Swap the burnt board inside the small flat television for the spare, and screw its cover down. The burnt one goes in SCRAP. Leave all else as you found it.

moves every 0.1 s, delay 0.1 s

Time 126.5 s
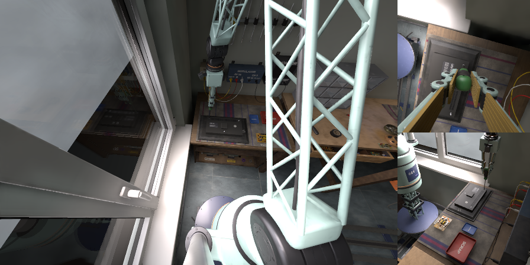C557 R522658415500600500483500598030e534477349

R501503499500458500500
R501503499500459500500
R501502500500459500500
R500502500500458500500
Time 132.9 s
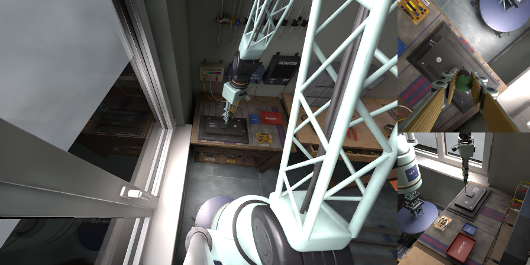C557 R548659384500600500428500431030e551466338

R500504500500459500500
R500504500501459500500
R500504500500458499500
R500504501500458499500
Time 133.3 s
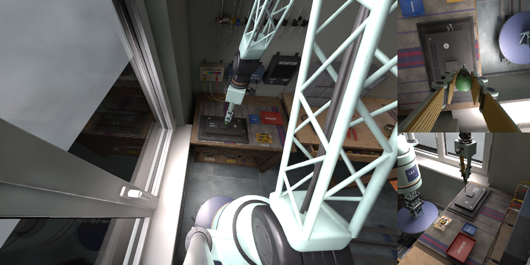C557 R549659384500600500473500404030e551466338

R500504501500458500500
R500503500500459500500
R500503500501459500500
R500503501500459500500
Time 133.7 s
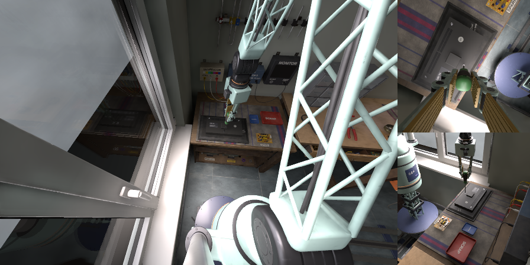C557 R548659384500600500541500409030e550466338

R500503501500458500500
R500503501500458500500
R499503500501459500500
R499503500500459500500
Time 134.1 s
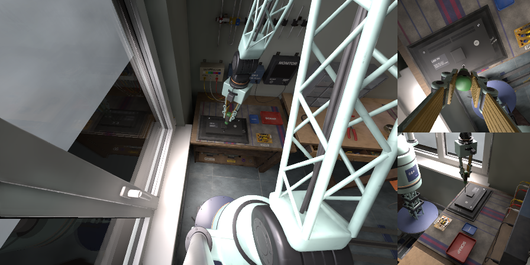C557 R548659384500600500586500450030e550466338

R499503500500458500500
R499503500500459500500
R499503500500459500500
R499503500500459500500
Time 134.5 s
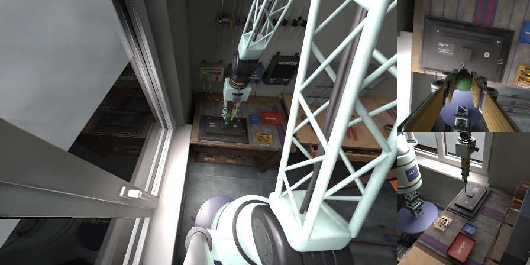C557 R548659384500600500600500509030e550466338

R500503499500458500500
R500503499500458500500
R499503499500458500500
R499503500499459500500
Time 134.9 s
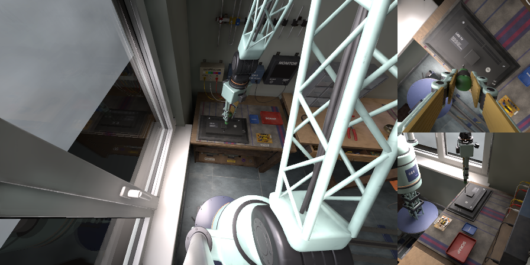C557 R548659384500600500576500566030e550466338

R500503499500459500500
R500503499500459500500
R500503499500459500500
R500503499500458499500
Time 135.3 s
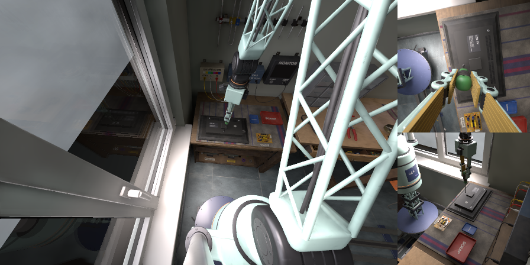C557 R548659384500600500524500597030e550466338

R500503499500458500500
R500503499500458500500
R500503500500459500500
R500503499500468500500
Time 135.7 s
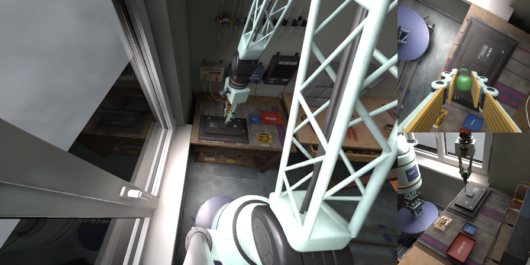C557 R548659384500600500463500593030e550466338

R500503499500484500500
R500503500500496500500
hold
hold
